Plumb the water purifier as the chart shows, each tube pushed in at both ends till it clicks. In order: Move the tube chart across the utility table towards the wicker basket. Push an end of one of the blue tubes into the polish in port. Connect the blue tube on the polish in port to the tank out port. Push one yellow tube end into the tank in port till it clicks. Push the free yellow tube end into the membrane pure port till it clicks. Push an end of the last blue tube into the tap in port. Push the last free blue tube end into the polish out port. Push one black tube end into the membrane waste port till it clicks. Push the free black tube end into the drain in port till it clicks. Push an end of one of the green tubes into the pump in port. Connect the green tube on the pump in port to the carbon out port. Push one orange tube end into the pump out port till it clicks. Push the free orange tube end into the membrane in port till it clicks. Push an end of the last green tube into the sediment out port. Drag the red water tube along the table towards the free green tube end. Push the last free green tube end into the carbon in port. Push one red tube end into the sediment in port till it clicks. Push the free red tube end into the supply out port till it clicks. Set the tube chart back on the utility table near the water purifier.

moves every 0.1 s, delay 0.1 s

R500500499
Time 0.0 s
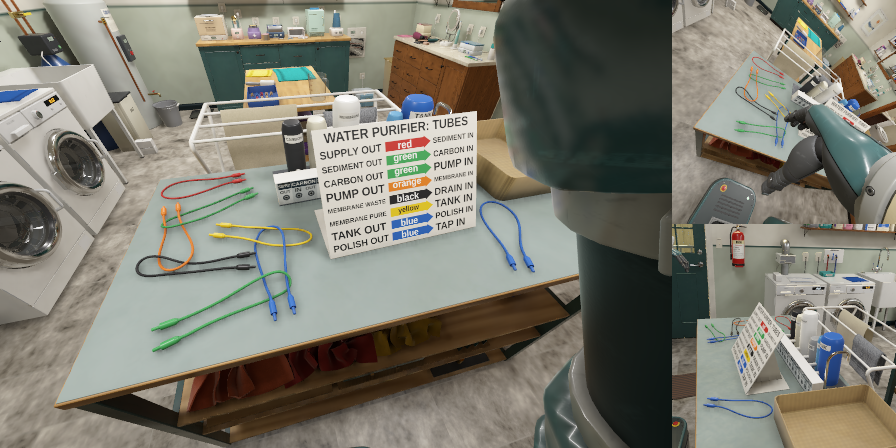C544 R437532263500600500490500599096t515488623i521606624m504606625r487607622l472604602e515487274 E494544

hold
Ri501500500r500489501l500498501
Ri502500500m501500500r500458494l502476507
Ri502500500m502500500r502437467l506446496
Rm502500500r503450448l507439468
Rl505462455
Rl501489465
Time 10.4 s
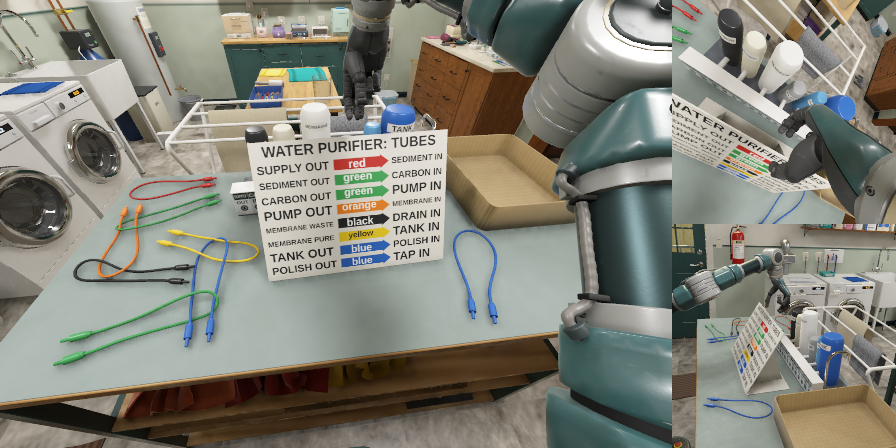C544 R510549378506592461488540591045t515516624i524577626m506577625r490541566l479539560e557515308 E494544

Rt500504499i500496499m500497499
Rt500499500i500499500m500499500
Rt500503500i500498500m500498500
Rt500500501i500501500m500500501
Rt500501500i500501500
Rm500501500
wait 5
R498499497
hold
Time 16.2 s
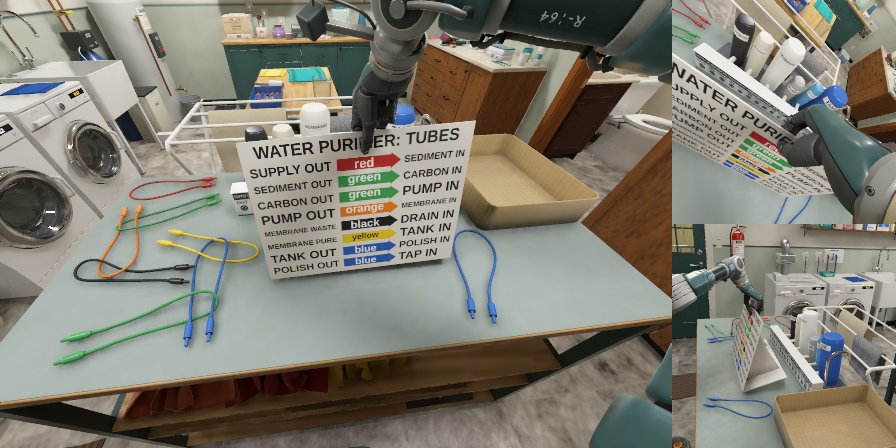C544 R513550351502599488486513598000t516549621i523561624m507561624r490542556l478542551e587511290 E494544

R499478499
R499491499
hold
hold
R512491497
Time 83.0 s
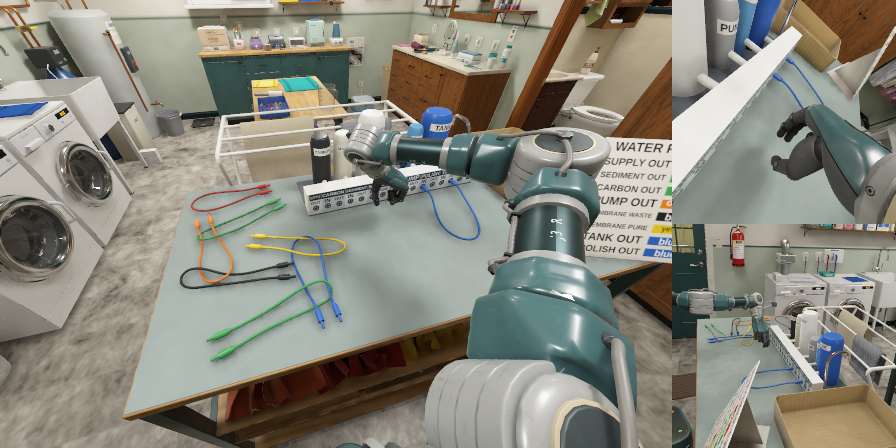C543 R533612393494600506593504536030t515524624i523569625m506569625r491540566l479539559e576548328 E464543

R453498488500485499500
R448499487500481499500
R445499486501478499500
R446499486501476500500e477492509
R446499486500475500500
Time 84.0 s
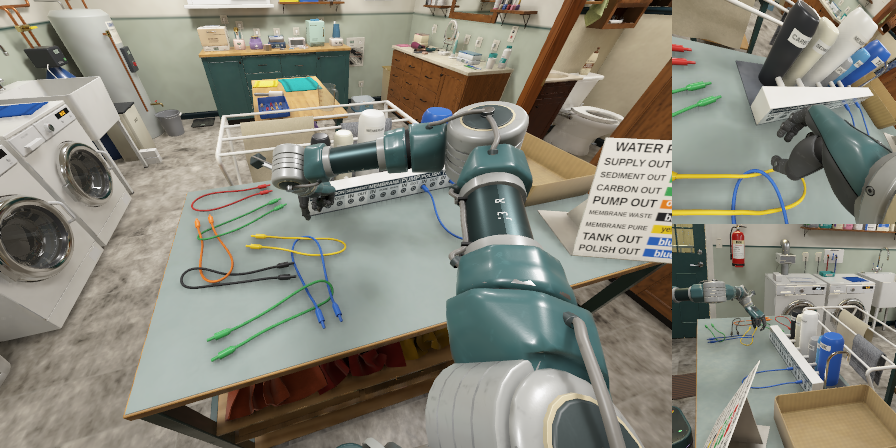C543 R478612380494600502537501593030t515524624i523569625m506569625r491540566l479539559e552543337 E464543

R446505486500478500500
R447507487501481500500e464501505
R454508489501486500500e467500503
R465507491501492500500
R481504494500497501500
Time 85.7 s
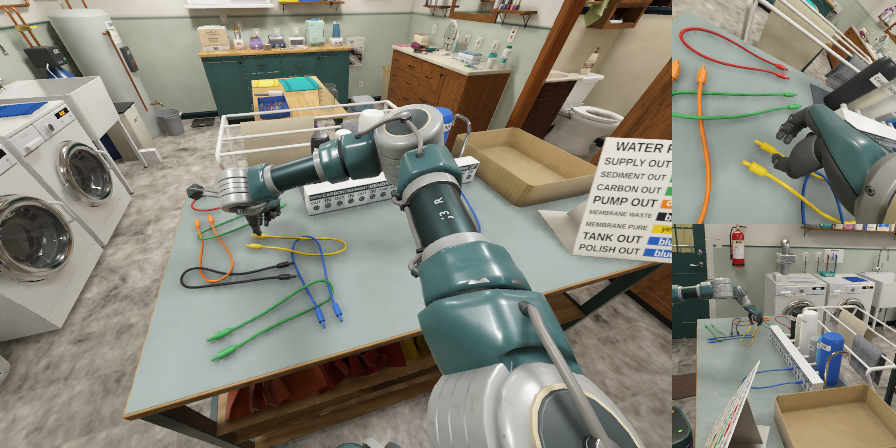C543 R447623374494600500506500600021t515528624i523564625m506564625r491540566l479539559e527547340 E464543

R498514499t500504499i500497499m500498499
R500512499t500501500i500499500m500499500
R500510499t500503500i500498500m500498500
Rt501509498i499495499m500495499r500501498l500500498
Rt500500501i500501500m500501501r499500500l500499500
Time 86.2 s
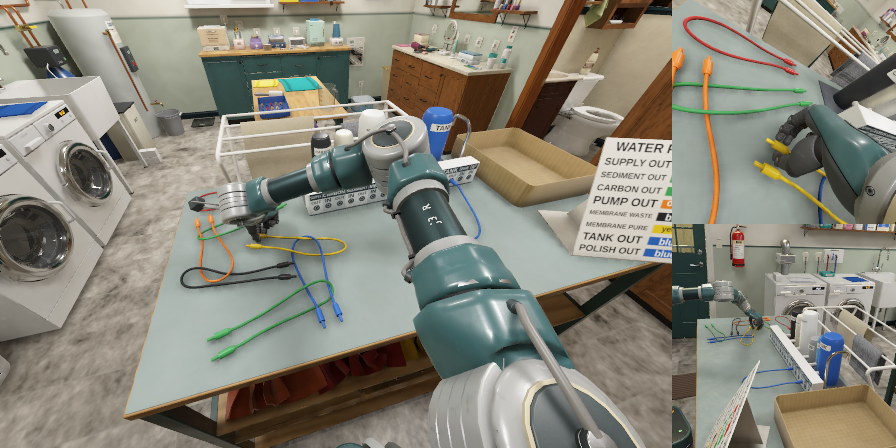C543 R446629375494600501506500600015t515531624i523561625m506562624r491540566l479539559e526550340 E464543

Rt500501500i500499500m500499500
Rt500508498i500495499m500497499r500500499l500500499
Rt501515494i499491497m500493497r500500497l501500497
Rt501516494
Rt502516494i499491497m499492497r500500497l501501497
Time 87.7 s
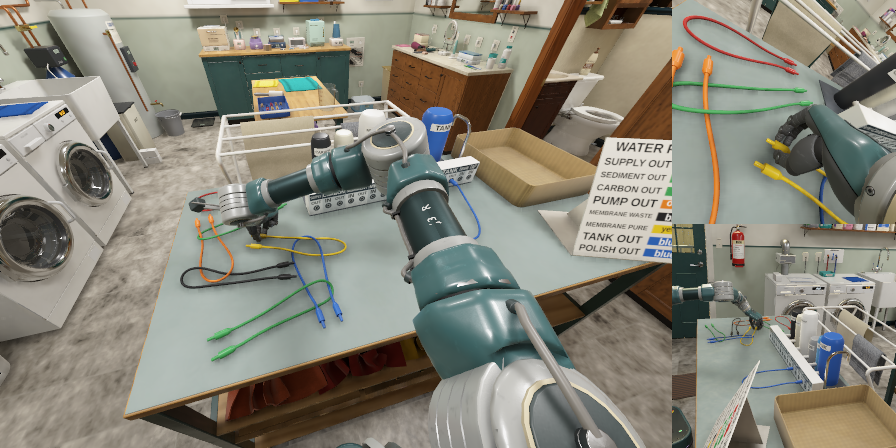C543 R446629375494600501506500600012t515534623i524561625m506561624r490540560l478540554e526550340 E464543

hold
R500502498
Rm500502501r500500506l500499506
Rt501507498i499497499m500498500r500501504l500500504
R500502499t501514496i499493498m500495498r499502500l500501500
Rt502516495i499492498m500493498r500500497l501501497
Rt501515495r500500497
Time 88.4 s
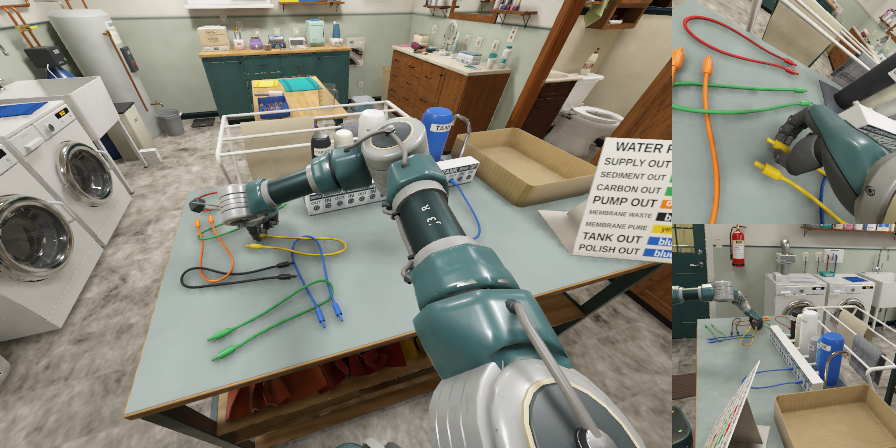C543 R445629375494600501506500600009t516536623i524560625m506560624r490540562l479540556e525550341 E464543

Ri499492498m500493498r500500497l501501498
Rt501515495i498491497l500501498
Rr500501497l500500498
Rl500500498
R499501498
R493494498i499492497r499501498l500501498
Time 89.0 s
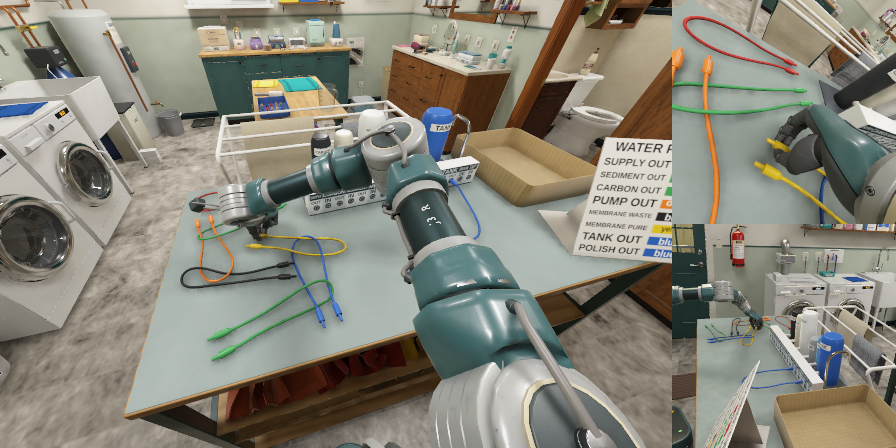C543 R445629375494600501506500600009t515536623i523559625m506560624r490541558l479541552e525550341 E464543

R485487499
R476482500
R472482500
R468484500
R467485500
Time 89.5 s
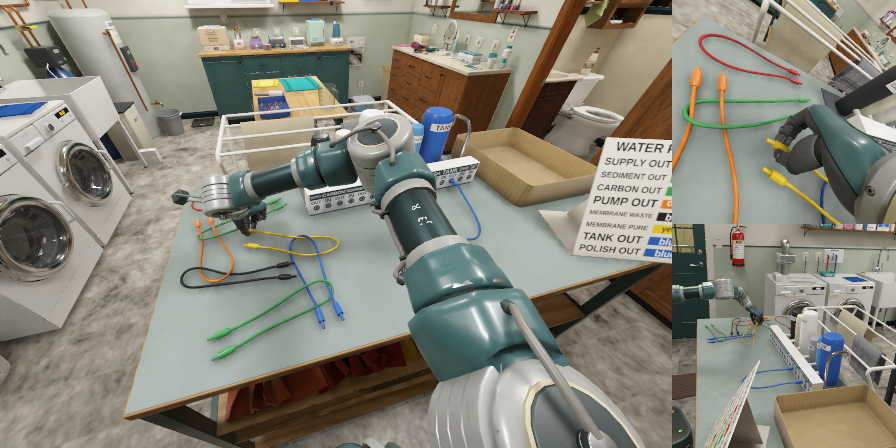C543 R434622375494600500506500600009t515536623i523559625m507560624r490542556l478542551e515548339 E464543

R466484499
R467481498
R468478497
R470475496m499492496r500501499
R473472494
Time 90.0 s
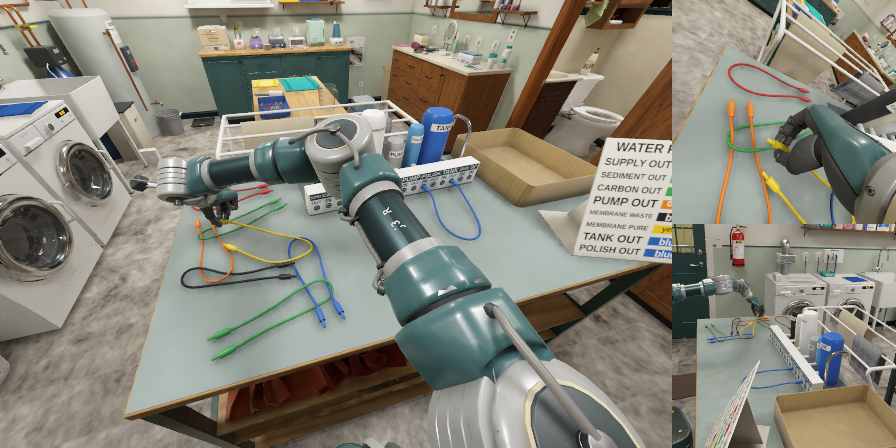C543 R417612375494600500506500600009t515536623i523559625m506560624r490542556l478542551e500546333 E464543

R476469492
R483465490501502500500
R492462487500506500500
R503459485500509501500
R511459483500510501500
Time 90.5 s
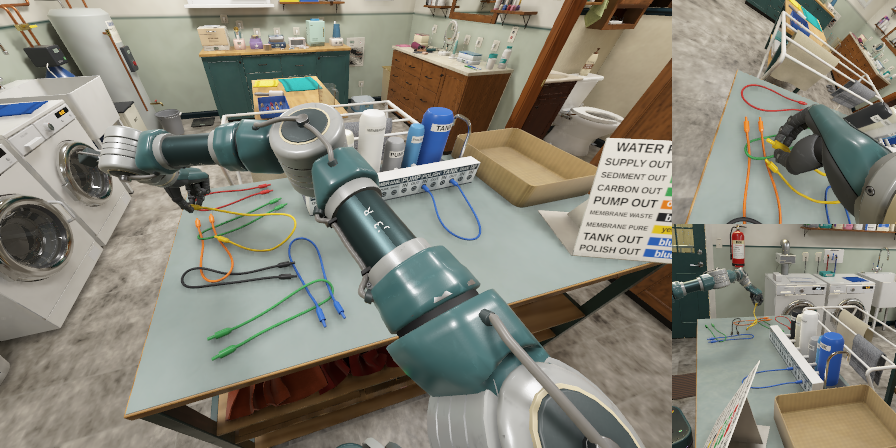C543 R410594370493600501513500599008t515536623i523559625m506559624r490543556l478542551e494538329 E464543

R516459482500510500500
R516460481500510499500
R517460482500511499500
R517460482500511500500
R517460482500510500500
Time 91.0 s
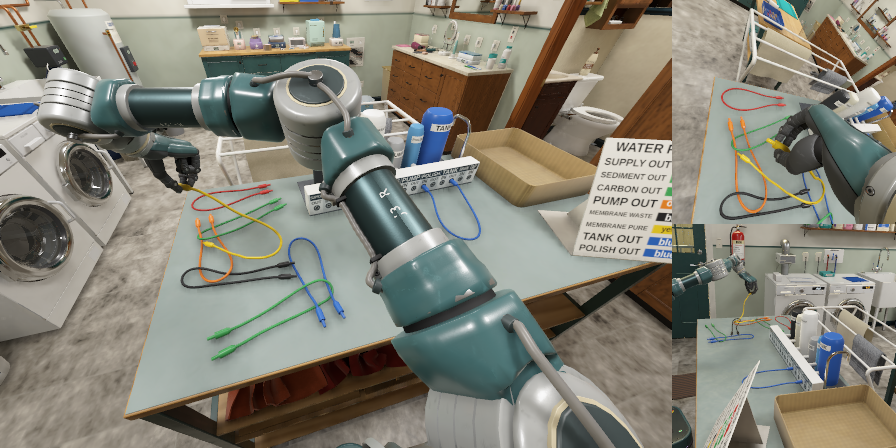C543 R418575362494600503530499595008t515536623i523559625m506559624r490543556l478542551e498526327 E464543

R517461482499510500500
R515466484499509499500
R512472487500507499500
R506484492500504499500
R502494496
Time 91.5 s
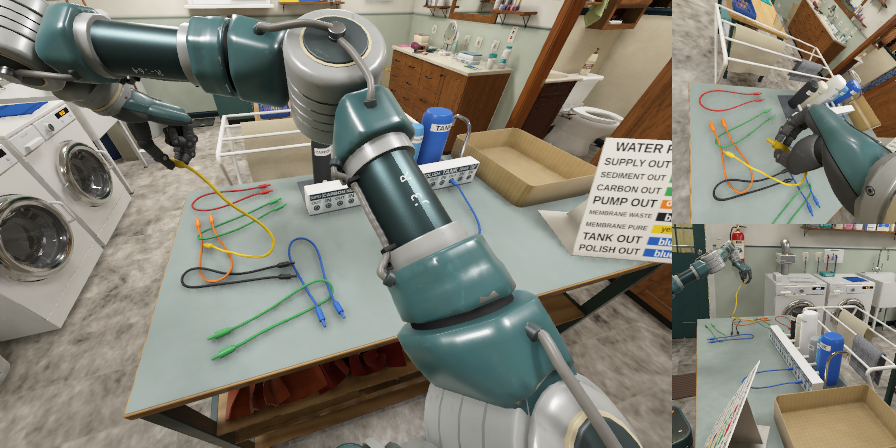C543 R426557355494600503544500590008t515536623i523559625m506559624r490543556l478542551e501518324 E464543

hold
hold
hold
hold
hold
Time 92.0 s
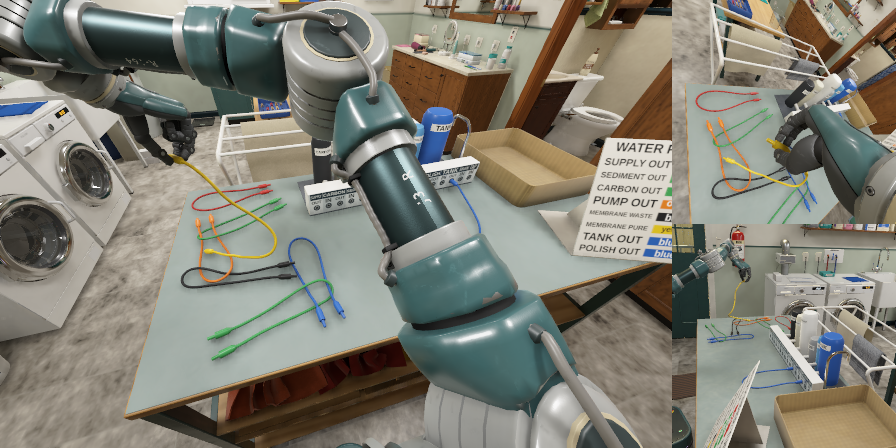C543 R426557355495600503544500590008t515536623i523559625m506559624r490543556l478542551e501518324 E464543

R500500498
hold
hold
R500499498
hold
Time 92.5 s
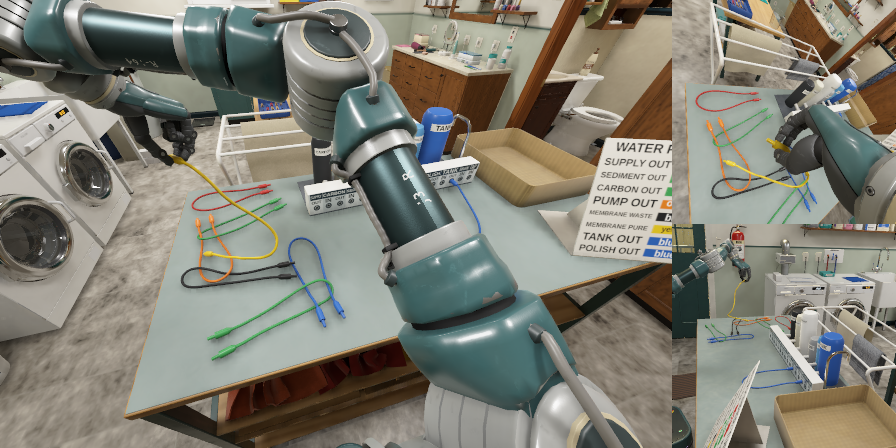C543 R426557355495600503544500590008t515536623i523559625m506559624r490543556l478542551e501518324 E464543

Ri499493498m500493497 B500499500
B498495500
B495487500
B492478500
B489468499
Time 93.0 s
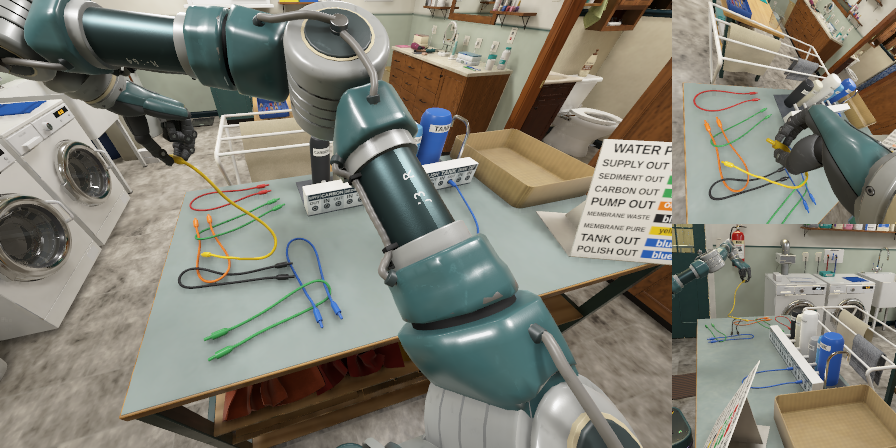C543 R426557355495600503544499590009t515536623i523559625m506560624r490543556l478542551e502518324 E464543

B486461499
B483454499
B481450499
B480446499
B480445499
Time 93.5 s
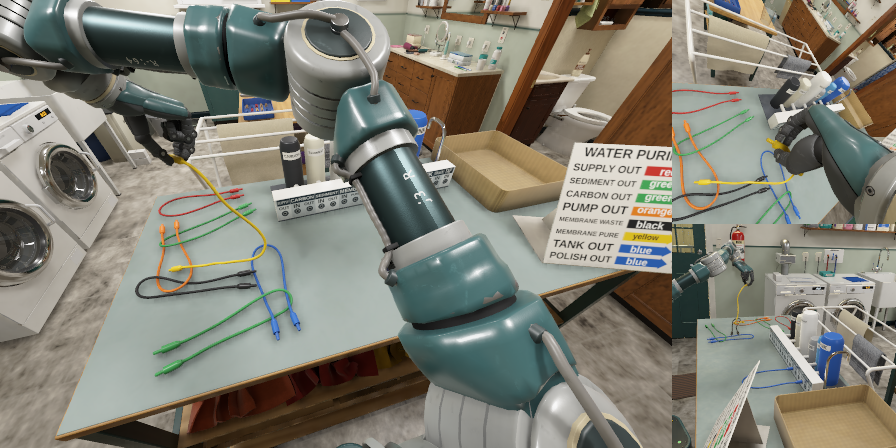C543 R426557355495600503544500590009t515536623i523559625m506560624r490543556l478542551e501518324 E464543

B480445500
B481446499
B482449499
B483454499
B485460500
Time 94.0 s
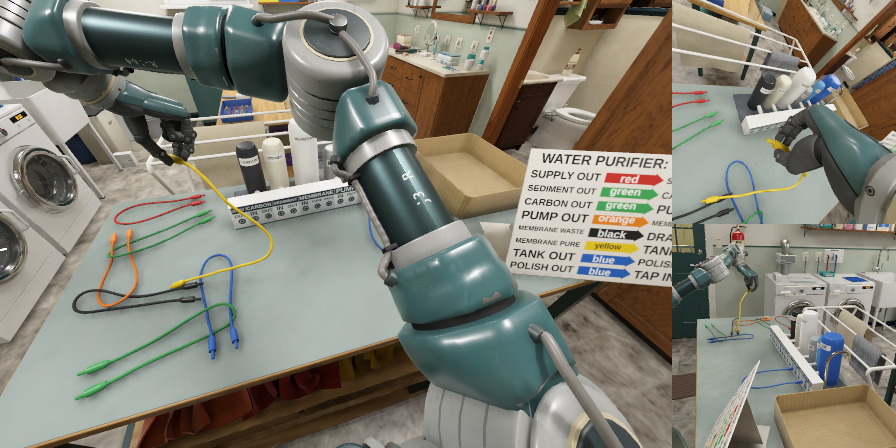C543 R426557355494600503544500590009t515536623i523559625m506560624r490543556l478542551e500518323 E464543

B488467500
B492476500
B495485499
hold
hold
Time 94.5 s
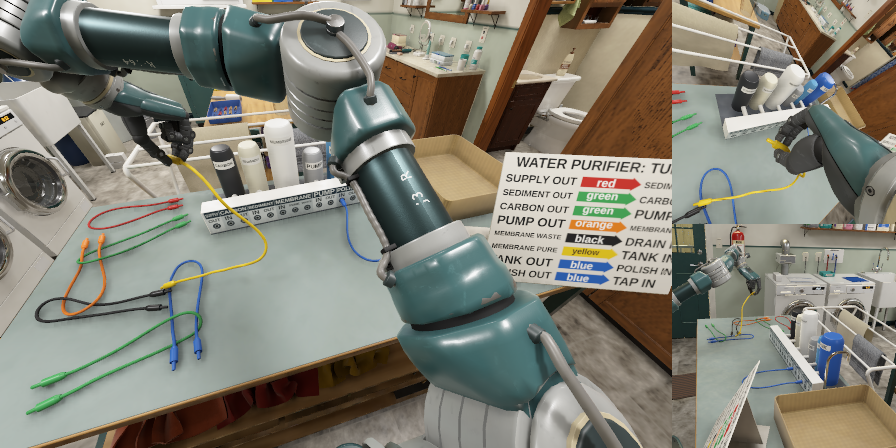C543 R425557355495600503544500590009t515536623i523559625m506560624r490543556l478542551e499518323 E464543

hold
B500499500
hold
hold
hold
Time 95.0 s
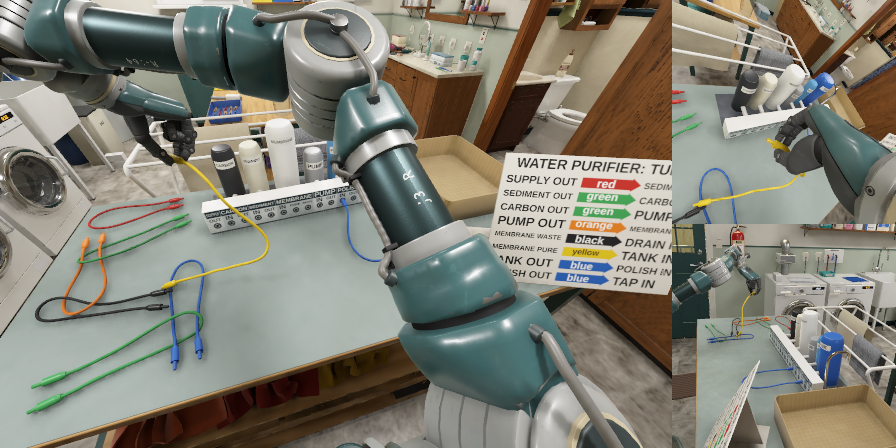C543 R426557355494600503544500590009t515536623i523559625m506560624r490543556l478542551e501518324 E464543

hold
R513501495500501501500e515492502
R529503492500502503500e534483503
R545503490500502505500e549482506
R551504489499503505500e555489507
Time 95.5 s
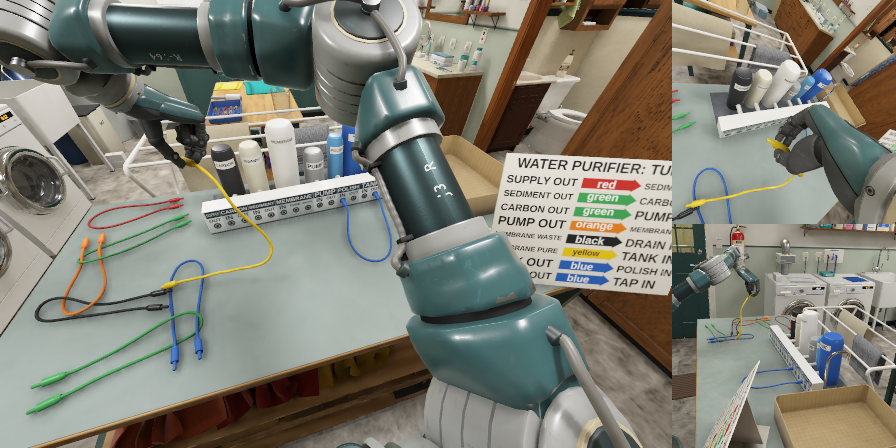C543 R439559352490599503546502589009t515536623i523559625m506560624r490543556l478542551e513513325 E464543

R553506489499506504500e552489503
R551508489498508502500e547492500
R550509491498509500500e543499501
R551512493498510500500e542506503
R551515496498510500500
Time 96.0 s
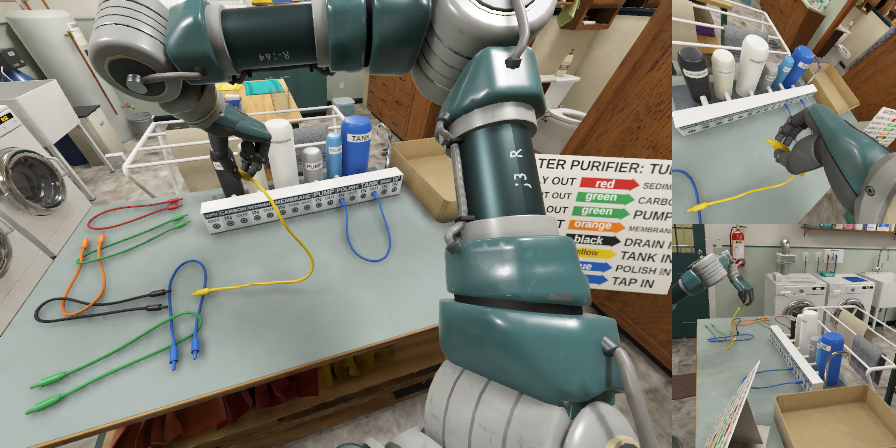C543 R463563349486599503558505581009t515536623i523559625m506560624r490543556l478542551e539510326 E464543

R550518499498510500500
R548521502499511500500
R546523504499512499500
R544526506499513498500
R542529508499513497500e528519500
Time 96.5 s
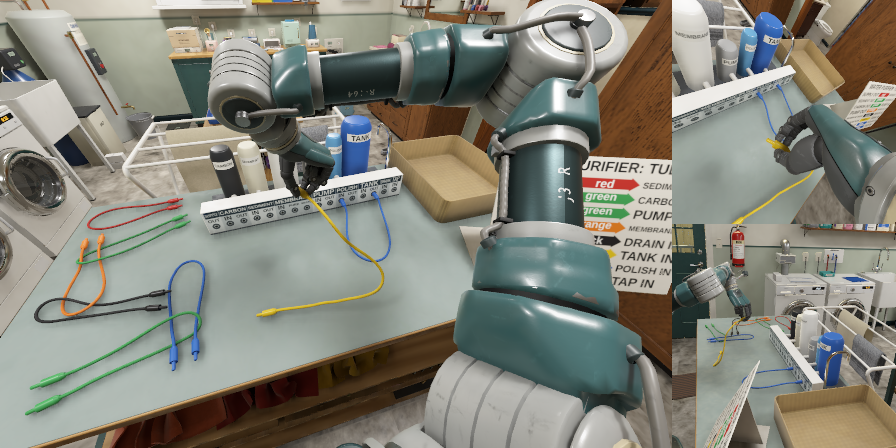C543 R488574351487599504573507568009t515536623i523559625m506560624r490543556l478542551e558520327 E464543

R541531511499513497500e527520499
R539531514500512498500e526522499
R538531517500511499500e527529500
R537531520500510500500
R535531523500510501500
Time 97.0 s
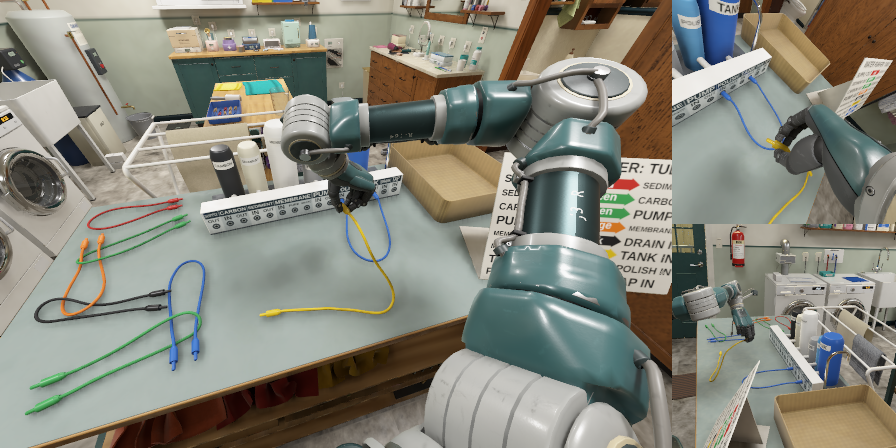C543 R511593361490599505587506549009t515536623i523559625m506560624r490543556l478542551e572532326 E464543

R533531525501509502500
R532530528501509501500
R530529531501508500500e512522498
R528529533500509497500
R525528533499509496500
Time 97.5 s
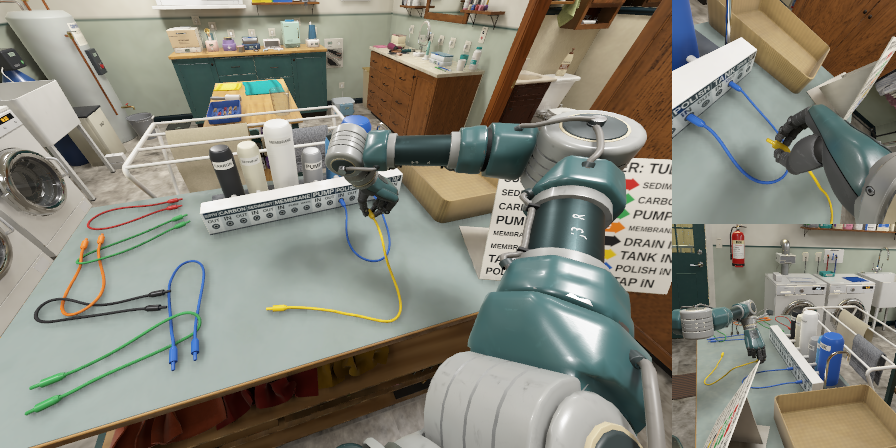C543 R525607376490599507593507536009t515536623i523559625m506560624r490543556l478542551e579544326 E464543

R520522529500506496500e494511506
R516516522500503498500e497512504
R509509511500502499500
R503502502
hold
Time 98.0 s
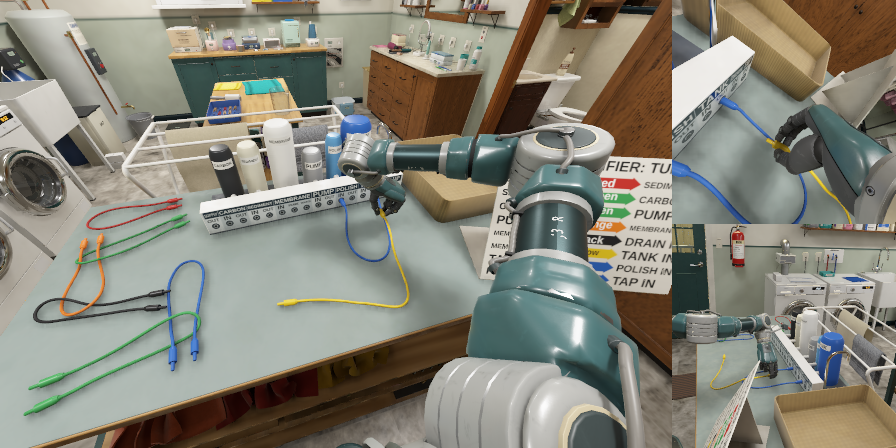C543 R532615386494600506595504530009t515536623i523559625m506560624r490543556l478542551e577547327 E464543

hold
Ri499493498m499492496
hold
hold
hold
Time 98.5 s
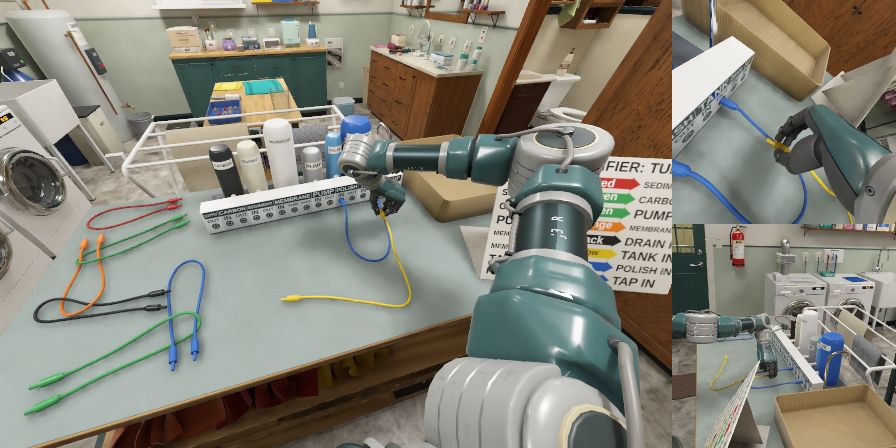C543 R532615386494600506595503530008t515536623i523559625m506559624r490543556l478542551e577547327 E464543

hold
R499498499
hold
R499499499
hold
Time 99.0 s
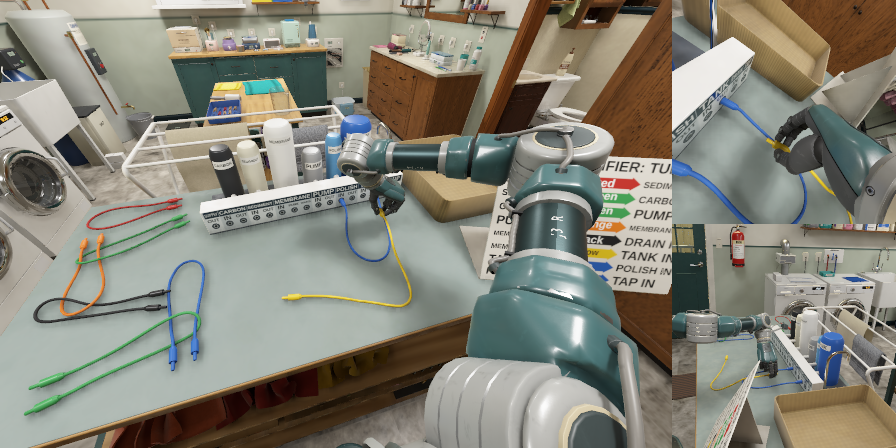C543 R532615386494600506595503530008t515536623i523559625m506559624r490543556l478542551e577547328 E464543

hold
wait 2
R499500501
R495505511500499500500
R491510524
R489513532499498499500e473505515
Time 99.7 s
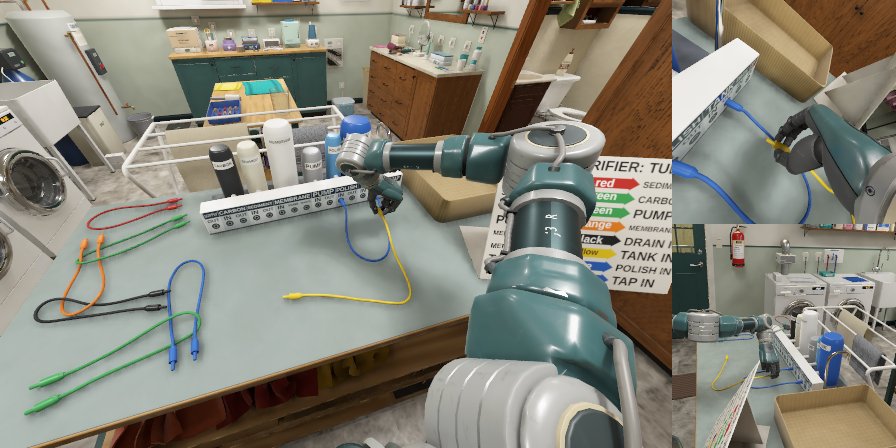C543 R530617391494600506595504531008t515536623i523559625m506559624r490543556l478542551e572546330 E464543

R489513534e471508515
R490510529e473509513
R492506522e478505509
R496502511e486503506
hold
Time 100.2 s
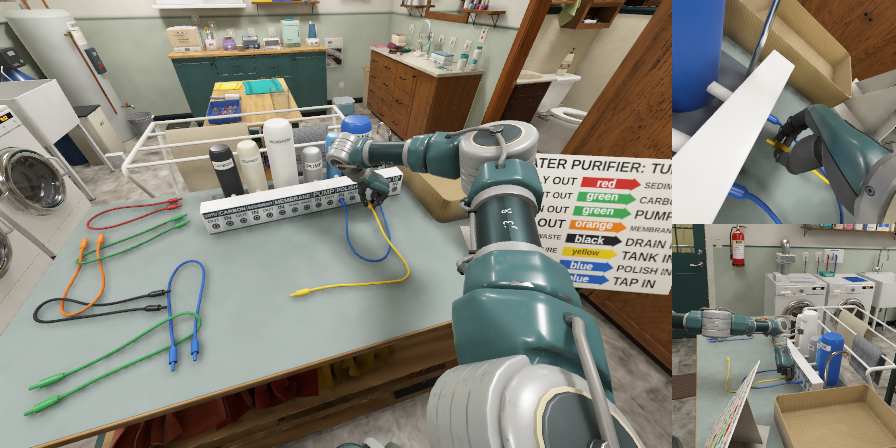C543 R526622404495600505595503532008t515536623i523559625m506559624r490543556l478542551e561549335 E464543

hold
hold
R500499499
hold
hold
R500499499
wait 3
R498499503
